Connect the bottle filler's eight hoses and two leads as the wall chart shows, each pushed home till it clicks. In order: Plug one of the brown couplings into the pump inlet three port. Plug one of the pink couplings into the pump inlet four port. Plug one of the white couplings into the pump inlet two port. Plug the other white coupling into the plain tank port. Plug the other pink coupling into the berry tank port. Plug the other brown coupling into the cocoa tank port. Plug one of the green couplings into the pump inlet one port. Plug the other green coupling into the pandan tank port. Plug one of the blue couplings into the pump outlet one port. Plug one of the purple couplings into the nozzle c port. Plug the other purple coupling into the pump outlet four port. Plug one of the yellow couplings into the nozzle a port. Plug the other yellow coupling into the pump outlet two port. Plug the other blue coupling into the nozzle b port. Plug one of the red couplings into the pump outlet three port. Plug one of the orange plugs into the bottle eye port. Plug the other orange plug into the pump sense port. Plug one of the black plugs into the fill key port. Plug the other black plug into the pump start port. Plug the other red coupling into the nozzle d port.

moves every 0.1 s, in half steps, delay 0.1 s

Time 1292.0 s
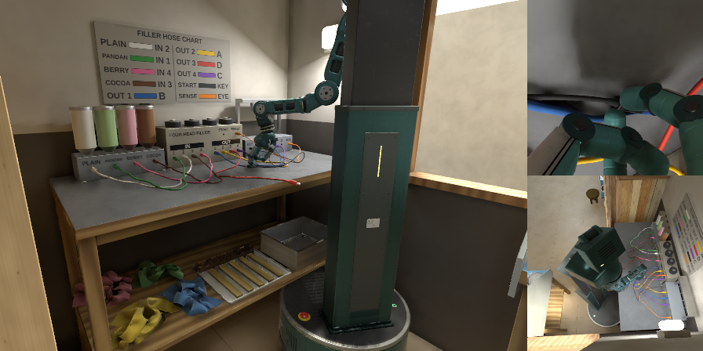C515 R492574567459591510412458523019t500529606i512507650m491505649e562498550

hold
hold
R500486500500500502500
R500470500502500504500
R500464500502500504500
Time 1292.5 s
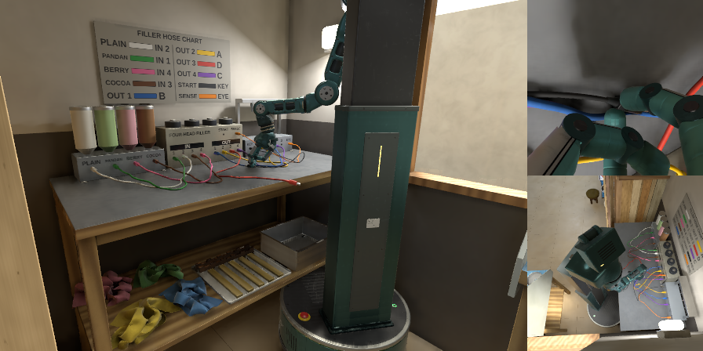C515 R492572567459590510412457523019t500529606i512507650m491505649e563498550

R502468500500500504500
R500480500
R500494500
hold
